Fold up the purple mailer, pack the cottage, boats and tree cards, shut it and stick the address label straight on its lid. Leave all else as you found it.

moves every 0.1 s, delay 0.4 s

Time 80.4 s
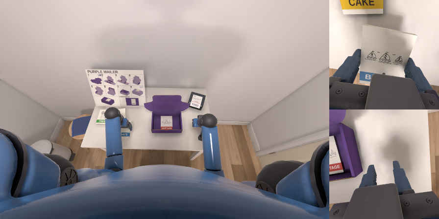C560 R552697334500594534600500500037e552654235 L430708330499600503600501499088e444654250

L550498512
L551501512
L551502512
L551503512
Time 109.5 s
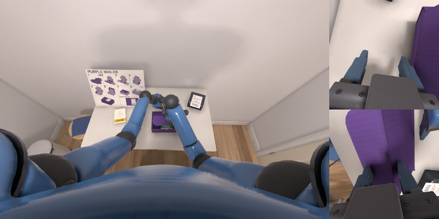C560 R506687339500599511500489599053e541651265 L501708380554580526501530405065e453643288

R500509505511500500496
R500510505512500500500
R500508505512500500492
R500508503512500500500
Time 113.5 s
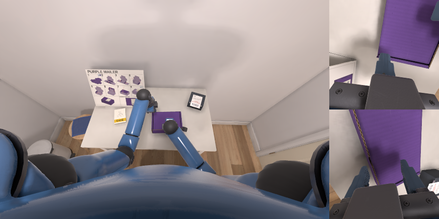C560 R506702333500591541500459591066e552654244 L480695358517597515503514401000e451650273

R514491506500505500500
R504497502
hold
hold
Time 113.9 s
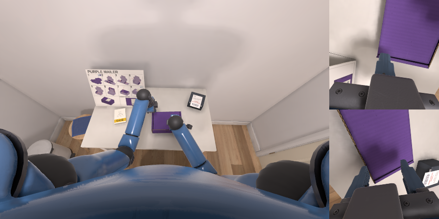C560 R515696337504591541509459591066e552654244 L480695358517597515502514401000e451650273

hold
B500501500
B494504500
B484510500
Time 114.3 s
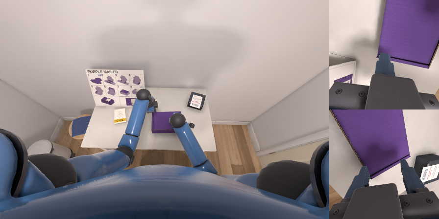C560 R517695338505591541511459591066e552654245 L480695358517597515502514401000e451650273

L498499498500500500500 B478513500
L497497495 B482511500
B491505500
hold
hold
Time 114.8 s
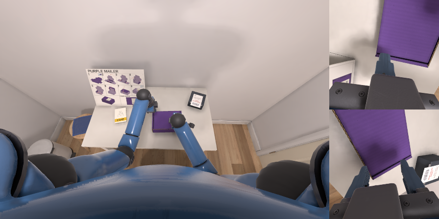C561 R516695337505591540511460591066e550654242 L479696357517598514502514401000e450650271

hold
hold
hold
hold
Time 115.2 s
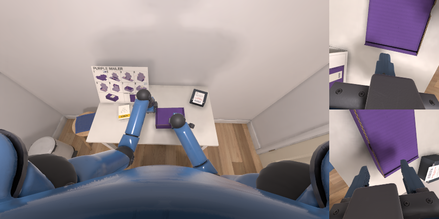C560 R518694339506591541511458590066e554655248 L481695360517597515503515401000e453650276

hold
hold
hold
R510499508506505498469
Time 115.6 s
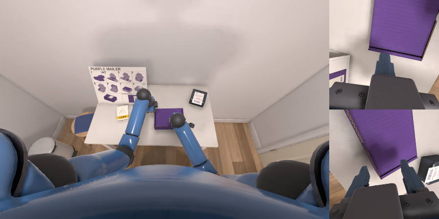C560 R517695337505591540511459591066e551654243 L479696358517598514502514401000e451650272

R518496513512510496500
R520495513514511496500
R519495513514510496500
R520495514514510496500
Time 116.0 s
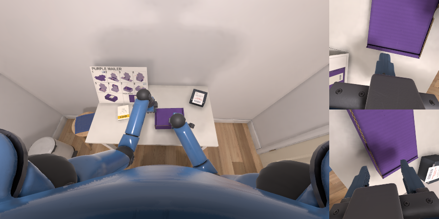C560 R517695338505591541511459591066e552654245 L480695358517598514502514401000e451650273

R521496514513509495500
R520499514512508495500
R520500514512507496500
R519501513512506495500
